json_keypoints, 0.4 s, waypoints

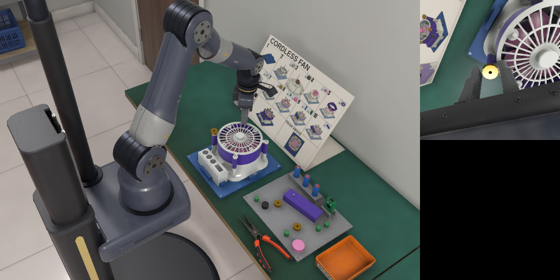R 484 88 125, 0 0 -100, -66 -75 0, 31. Base. Camera -215 -755 1128, 38 58 -72, 84 -55 1
{"arm": {"points": [484.9, 88.0, 244.7, 501.2, 107.1, 124.6, 467.4, 68.7, 124.8]}, "base": [0.0, 0.0, 0.000]}

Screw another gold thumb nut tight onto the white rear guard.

{"arm": {"points": [484.1, 86.6, 244.2, 487.1, 97.0, 124.2, 480.6, 77.8, 124.1]}, "base": [0.1, -0.1, 0.000]}
